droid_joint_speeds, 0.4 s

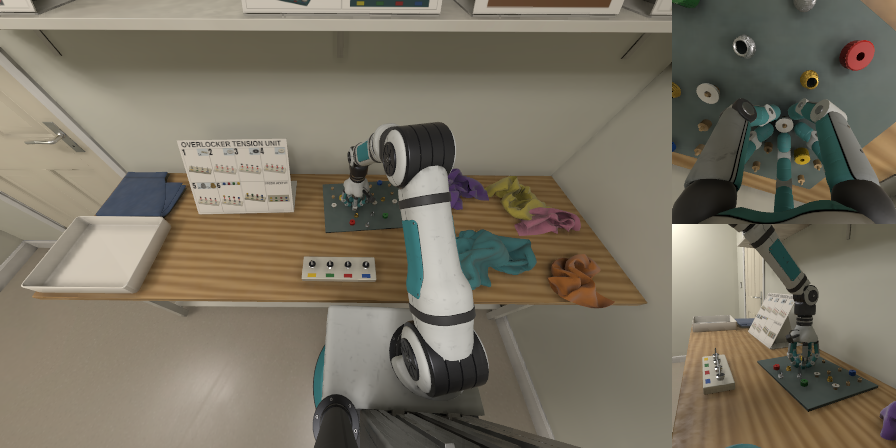R joints -13 46 87 0 46 -58, 648 138 25, 0 0 -100, 33 94 0, 28, tips 0 -21 147, 21 -6 147, 13 18 147, -13 18 147, -21 -7 146. Torso joints 668. Camera 15 191 782, 56 3 -83, 5 -100 0

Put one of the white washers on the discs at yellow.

[0.00, 0.00, 0.00, 0.00, 0.00, 0.00, 0.89, 0.000, 0.002, 0.000, -0.001, -0.001, 0.000, -0.002, -0.002, 0.001, 0.001, -0.001, 0.000, 0.003, 0.002, 0.001, 0.000]
